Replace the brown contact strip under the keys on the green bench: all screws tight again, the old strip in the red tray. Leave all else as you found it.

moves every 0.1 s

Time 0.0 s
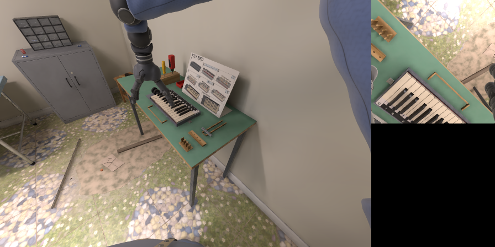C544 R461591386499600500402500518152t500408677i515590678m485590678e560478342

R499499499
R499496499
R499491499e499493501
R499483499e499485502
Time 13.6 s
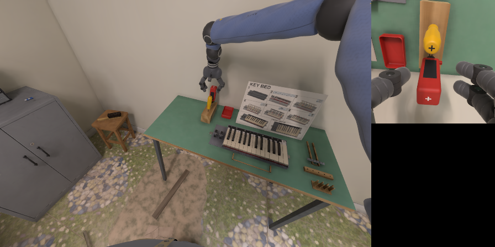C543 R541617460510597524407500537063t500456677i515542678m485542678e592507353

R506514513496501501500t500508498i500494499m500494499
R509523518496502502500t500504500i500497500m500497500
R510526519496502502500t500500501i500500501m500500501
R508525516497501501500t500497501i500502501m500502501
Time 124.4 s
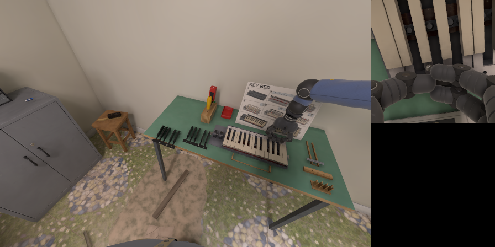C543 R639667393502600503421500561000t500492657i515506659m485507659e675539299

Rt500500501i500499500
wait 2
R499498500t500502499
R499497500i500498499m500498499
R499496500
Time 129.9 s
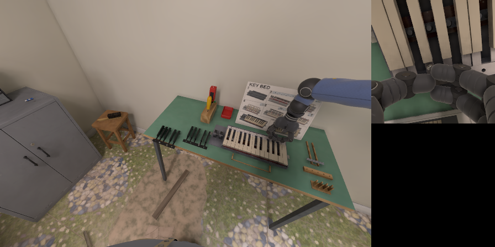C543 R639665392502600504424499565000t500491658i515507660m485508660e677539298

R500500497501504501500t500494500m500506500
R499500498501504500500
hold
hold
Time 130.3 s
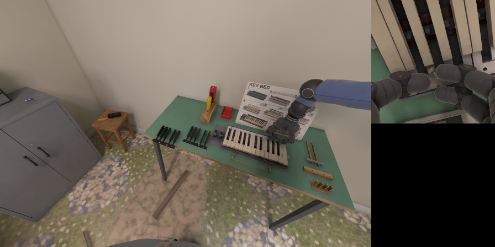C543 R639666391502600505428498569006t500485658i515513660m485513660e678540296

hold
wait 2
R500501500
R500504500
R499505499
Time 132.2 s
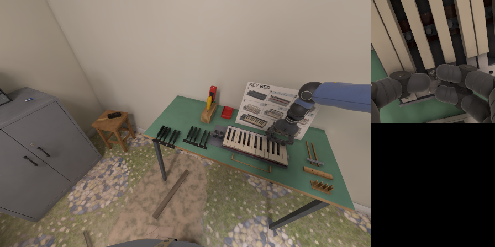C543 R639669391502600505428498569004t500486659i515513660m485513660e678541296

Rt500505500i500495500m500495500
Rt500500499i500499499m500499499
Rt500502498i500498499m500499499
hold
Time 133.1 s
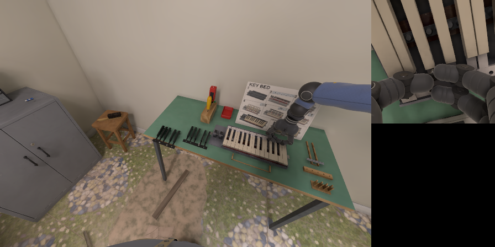C543 R639669391502600505428498569000t500489658i515510660m485508659e677541296

R499498500
R499497500t500502499i500498499e502498496
R499496500t500501499i500499499
hold
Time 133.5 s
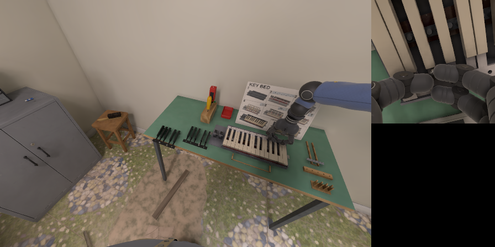C543 R639668391502600505428498569000t500489658i515510660m485508659e677540296

Ri500499500m500500501
R499499501
hold
hold
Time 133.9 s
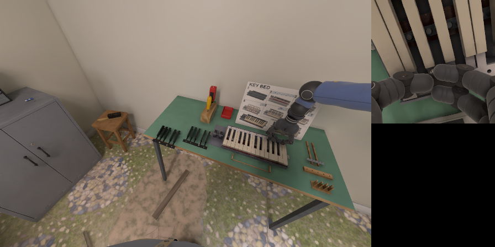C543 R639668391502600505428498569000t500489658i515510660m485509660e677540296

R499495500
R498490502
R492488509
R483488517
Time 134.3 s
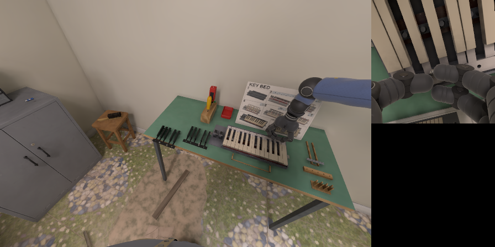C543 R637663394502600505428498569000t500489658i515510660m485508660e677539298

R470491521500501500500
R459494522500502500500e484497524
R454495521500503500500e481497527
R451495520e480499527
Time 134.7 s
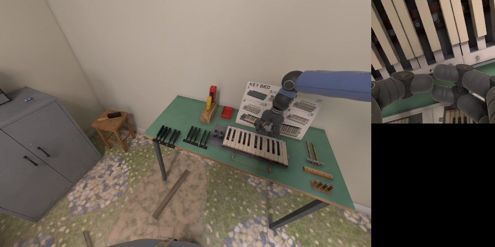C543 R619660403501600505430497571000t500489658i515510660m485508660e668536310

R450496520500502500500e478500528
R451497520500503500500e477503528
R451496520500503500500e477502526
R450496519500503500500e475502526
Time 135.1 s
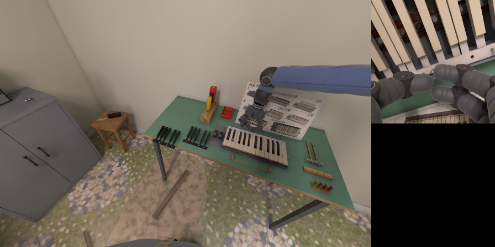C543 R597659411502600504433498574000t500489658i515510660m485508660e655536324

R450496518501503500500e474502525
R450496517501503500500e474501523
R449497514500503500500e473504523
R448497513500503500500e471504523
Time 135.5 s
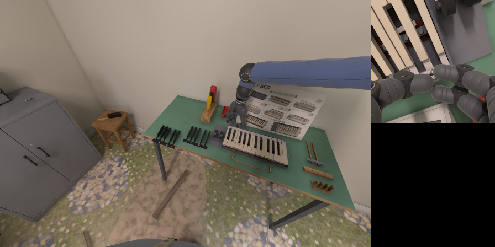C543 R575658418502600504437498577000t500489658i515510660m485508660e641537337

R448498512501504500500e471501521
R447498510501504501500e467494521
R447498508500504501500e466488519
R448498507500505500500e466493518
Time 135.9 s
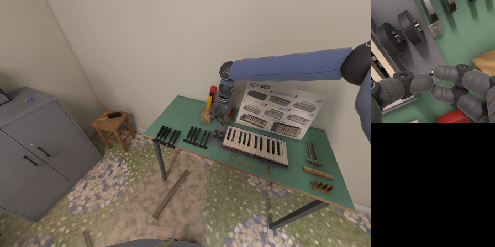C543 R552657422502600504442498581000t500489658i515510660m485508660e623534348

R447499506501505500500
R447499508501505500500
R450500512500505500500
R452501516500505500500e463506515
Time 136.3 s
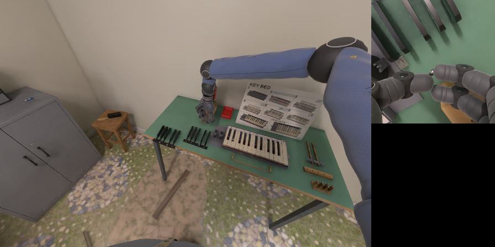C543 R529657427503600504449498586000t500489658i515510660m485508660e606536356

R456504522501506500500e457497514
R463505529501507500500e453494513
R470506534501507500500e457503511
R477507538501507500500t500502499e462512509
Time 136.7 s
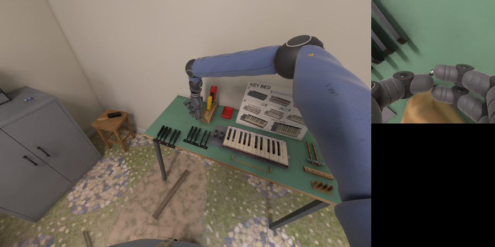C543 R514659440503600504458498591000t500489658i515510660m485508660e583536363

R485509540501507500500i500498499m500499499e463517508
R490510542501506500500t500503499e463518506
R494512542501506500500e460521505
R497512540502505500500
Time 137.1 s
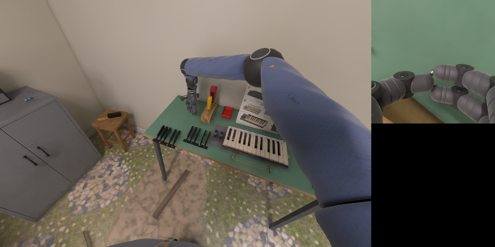C543 R509664458503600503467498594000t500489659i515510660m485508659e561546365

R501514533502504500500i500497499
R505518524
R506518517502501499500m500499500
R506516512
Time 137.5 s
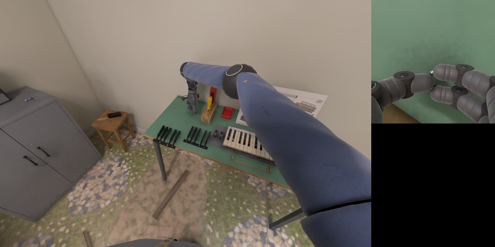C543 R511671467503600504470497595000t500489659i515510660m485507659e545557365

R504509506501500499500
Rt500502499i500498500m500501501
R500500501
Ri500498499m500501500
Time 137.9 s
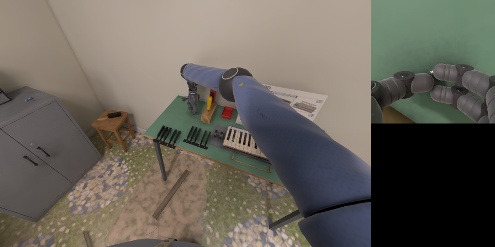C543 R512673468503600504470497595000t500489659i515510660m485508660e543560365

hold
hold
hold
R499503500
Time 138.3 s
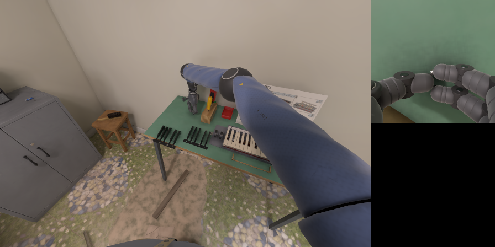C543 R512673468503600504470497595000t500489659i515510660m485508659e543560365

R499506500
R499507500
R499506500
hold
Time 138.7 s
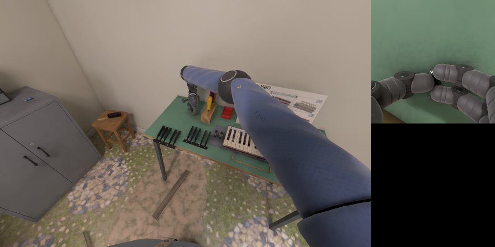C543 R512676468503600504470497595000t500490659i515509660m485508659e542562364

hold
R499501500
R499502500
hold
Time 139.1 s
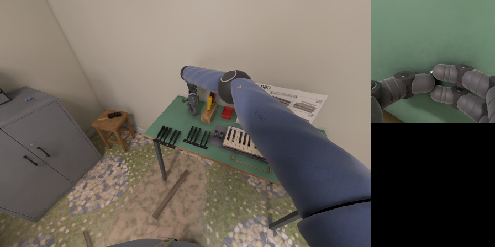C543 R512676468503600504470497595000t500490658i515509659m485508659e542562365

hold
Rm500499500
Rt500499499i500501500m500502500
R499501500t500494501i500505501m500506501
Rt500491501i500508501m500509501
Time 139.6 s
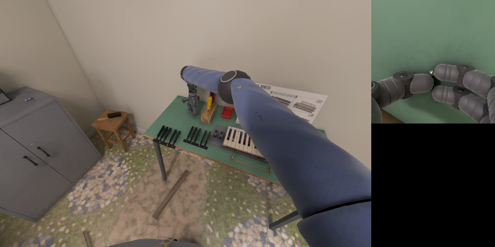C543 R512676468503600504470497595002t500487658i515512660m485511660e542562364

Rt500492501i500508501m500508501
Rt500494500
Rt500496500i500504500
Ri500503500
hold
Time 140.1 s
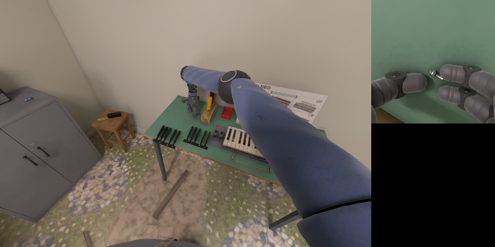C543 R512676468503600504470497595016t500480658i515519660m485518660e542562365

hold
R499499500t500500501i500501501
hold
R499498501t500501501i500499501
R499493500t500501500i500498500
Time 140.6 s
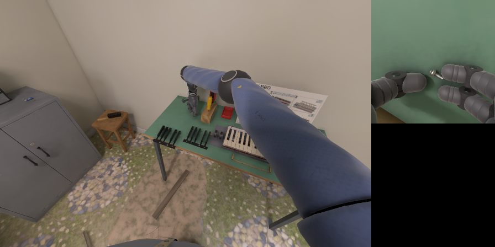C543 R512676468503600504470497595016t500480659i515520661m485518660e542562364

R498487499
R496482496
R493481494
R495487496
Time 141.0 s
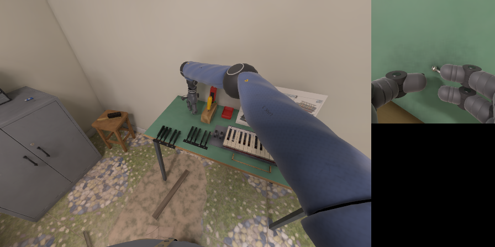C543 R511669467503600505470497595015t500480659i515518660m485518660e547556365

hold
hold
hold
hold
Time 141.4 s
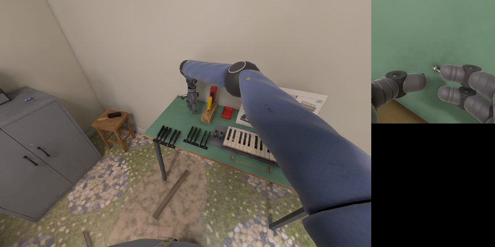C543 R511668466503600504470497595015t500480659i515518660m485518660e547555365

hold
Rt500492507i500508507m500508507
Rt500472518i500530518m500531518
Rt500445520i500549519m500550519
Rt500444510i500556510m500556510
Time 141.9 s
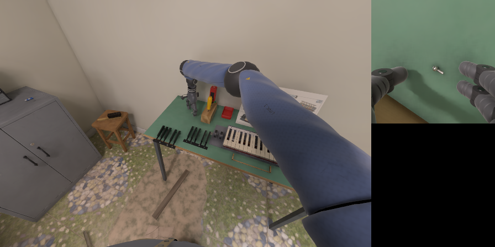C543 R511668466503600504470497595094t500440680i515556681m485557681e547555365

Rt500457499i500539501m500538501
Ri500521498m500520498
Rt500491497i500512497m500511497
Rt500496499i500507498m500507498
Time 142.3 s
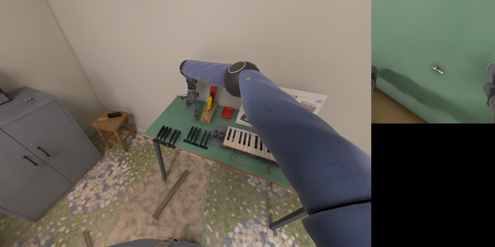C543 R511668466503600504470497595152t500409677i515588679m485588679e547555365

Rt500498500
R498498499t500506500i500496500m500496500
R498489494500499500500t500513500i500488500m500488500
R498480488499498500500i500488500m500488500
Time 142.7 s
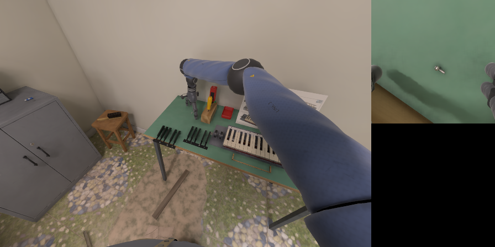C543 R510665465503600504469497595141t500418677i515581679m485581679e549553365

R497476479499497500500t500509499i500490499m500490499e536469500
R494477471500495500500t500507500i500490500m500489500e543467498
R496480466500494500500t500507500i500489500m500489500e546471496
R498484463499494501500t500506500i500488500m500488500e546476494
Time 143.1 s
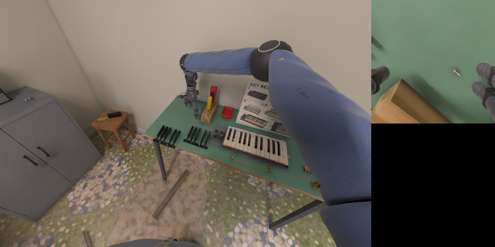C543 R509655452503600505462497592118t500427677i515568678m485567678e565540365

R507485464498493501500t500507500i500489500m500489500
R515489466498492500500t500507500i500489500m500488500
R522491469498493500500t500508500i500488500m500488500
R526492472498493501500t500509500i500488500m500488500
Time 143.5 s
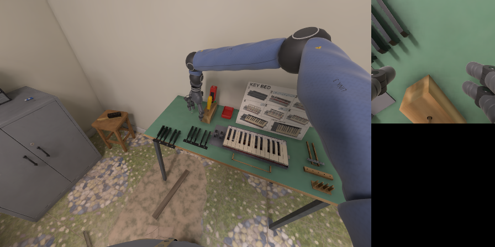C543 R517650438503600505452497588095t500436677i515554678m485553678e583531362

R529494474498493501500t500509500i500488500m500488500
R531495475498493500500t500509500i500488500m500488500e542488486
R531495477498493500500t500509500i500488500m500488500e540488485
R532495478498494500500t500509500i500488500m500488500e542490483
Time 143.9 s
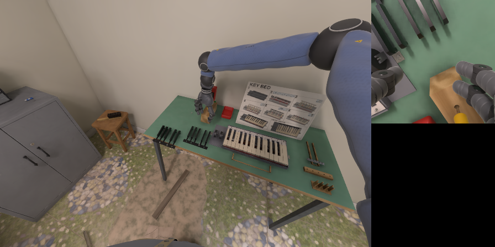C543 R531647428502600504443498582070t500447677i515540678m485539678e601526356

R533497479498494500500t500511500i500488500m500489500e541492482
R533497480499494500500t500512500i500495500m500495500e540493481
R533496481499494500500t500512500i500495500m500496500e539493480
R534497481499494500500t500512500e537494480
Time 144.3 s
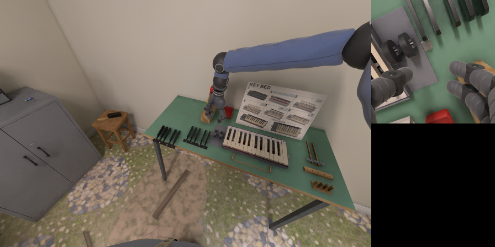C543 R546646419501600503435498576047t500461677i515531678m485531678e617523349

R534497481499494500500t500501499m500497499e536494479
R534496482499494500500t500503499i500495499m500496499
R533496482499494500500t500501500i500499500m500499500
R534498482498494500500t500506500i500498500m500498500
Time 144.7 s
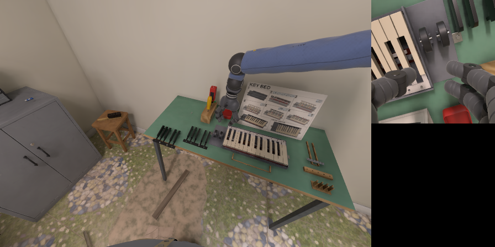C543 R562645411500600503428498570040t500465676i515528678m485528678e631520340

R534498482499494500500t500506499i500498499m500498499e532494475
R534497482499494500500t500502500i500502500m500502500
R534496482499494500500t500501500
R535498482499494499500t500500501
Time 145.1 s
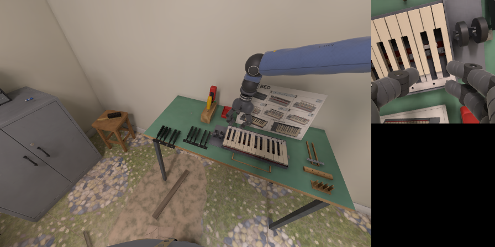C543 R578643404500600502422499563037t500469676i515529678m485529678e644518330

R534498483499494499500
R534498483499494500500e529497471
R534498484499494500500e528496470
R535499484499494500500e527500471
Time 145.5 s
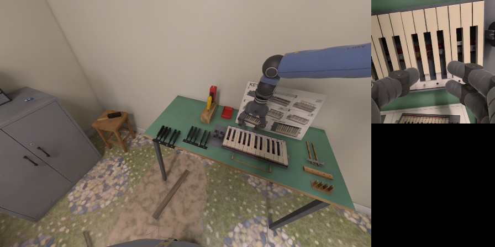C543 R594643396500600501416499555038t500469677i515529678m485529678e655517320

R535500485499494500500e526502471
R535501485499494499500e525502471
R535503484499494499500e524504471
R534504485500494500500e523503470
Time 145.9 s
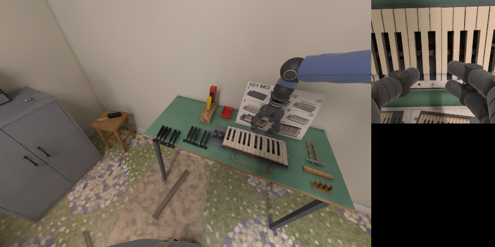C543 R610644390500600500412500547038t500469677i515529678m485529678e664517308

R533508485500495500500
R531512486499495499500
R522518489499496499500
R511520494
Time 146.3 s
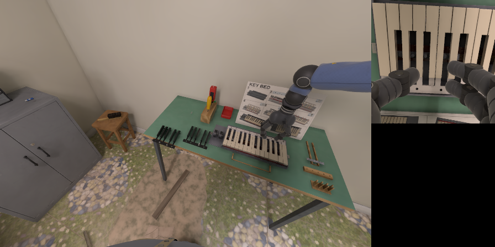C543 R622650384500600500409500541038t500469677i515529678m485529678e671520300

R504513498
hold
R499500500500499500500
hold
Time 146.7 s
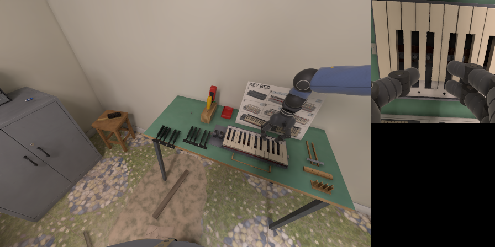C543 R623652384500600500408500540038t500469677i515529678m485529678e672522300

hold
R498507500e506511495
R498515500e508523496
R500519500
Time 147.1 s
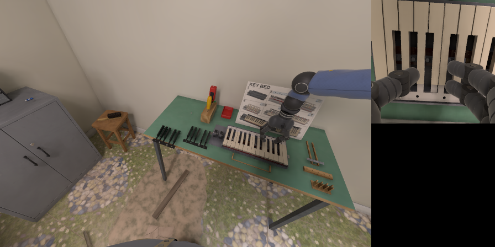C543 R622657384500600500408500540038t500469677i515529678m485529678e673526300

R500519500
R499515500
R499510500
R499505500
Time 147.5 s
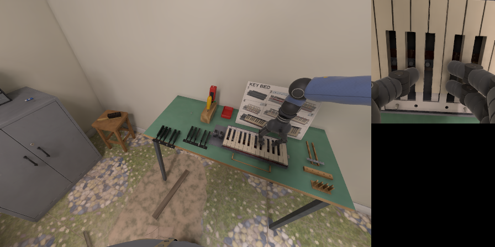C543 R623663384500600500408500540038t500469677i515529678m485529678e673531301

hold
hold
Rt500505500i500495500m500496500
hold
Rt500506500
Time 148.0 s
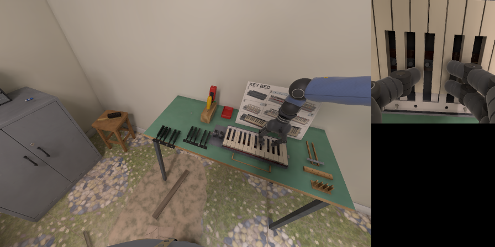C543 R623663384500600500408500540033t500472677i515527678m485528678e673531301

Rt500506500i500499500m500501500
Rt500505500
Rt500504498i500497499m500498499
Rt500509496i500492497m500492498
Rt500514494i500487496m500488497
R499499500t500516494i500486496m500487497
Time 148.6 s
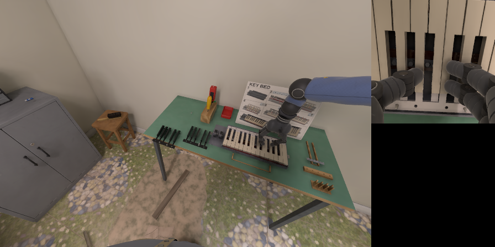C543 R623663384500600500408500540030t500475677i515527678m485528678e673531301

R499495500
R499491500
R499488500
R499485500
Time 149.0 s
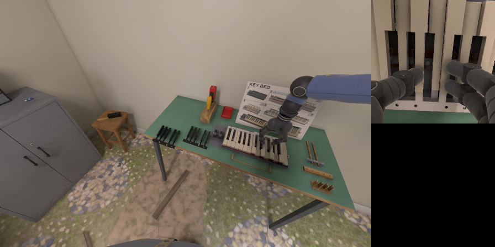C543 R622659384500600500408500540030t500475677i515527678m485527678e673529300

R499483500
R499487500
hold
hold
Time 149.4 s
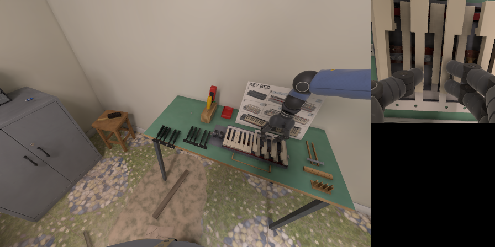C543 R623654384500600500408500540030t500475677i515527678m485527678e674527299

hold
R502489497496500502500e502495495
R505481493493500504500e501491495
R510488489490500505500
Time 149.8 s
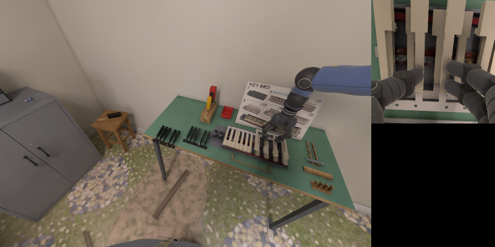C543 R624651382497600495408499540030t500475677i515527678m485527678e673525299

R513502485489500505500
R509513490492500503500
R503519497
R499518500
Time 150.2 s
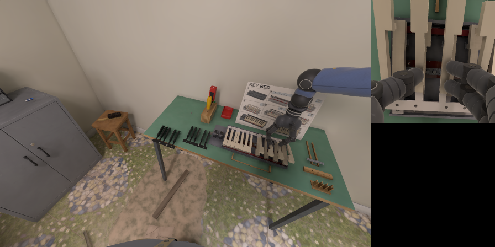C543 R628655378492598484408499540030t500475677i515527678m485527678e673528300

R498513500
R498506500
hold
hold
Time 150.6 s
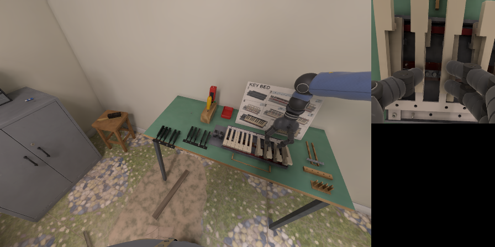C543 R627658378492598484408499540030t500475677i515527678m485527678e673530301

Rt500514495i500488497m500489497
R499499500t500506497i500493498m500494498
R500497501t500498499i500500499m500500499
R500494501t500495500i500502500m500502500
R500484503t500494500i500503500
R498474506t500496501e501487494
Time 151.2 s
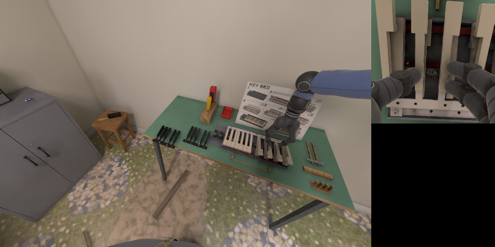C543 R628655378492598484408499540035t500471676i515528678m485528678e673528301

R484471512502500499500i500501500e495485502
R468475519503500498500e490489511
R457484523504500498500e486493518
R452493524505500497500e483496522
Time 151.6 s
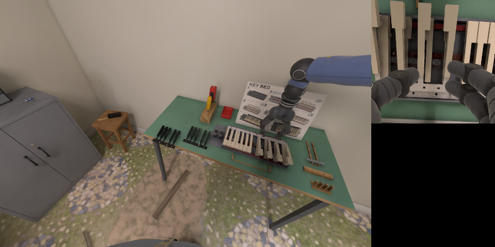C543 R616645386494599488408499540038t500469677i515529678m485529678e667522306

R450499524505500497500e482500524
R451503523505500498500e481502524
R451508522506500498500e480503524
R454512520505500498500
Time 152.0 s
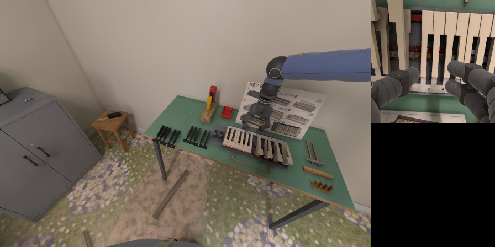C543 R594646396499600496408500540038t500469677i515529678m485529678e656521320

R466516514504500499500
R481520508503500499500
R493513503
R498504500
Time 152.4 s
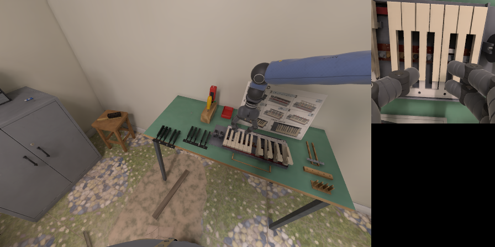C543 R585653400501600499408501540038t500469677i515529678m485529678e650525327

hold
hold
R499507499
R499515499
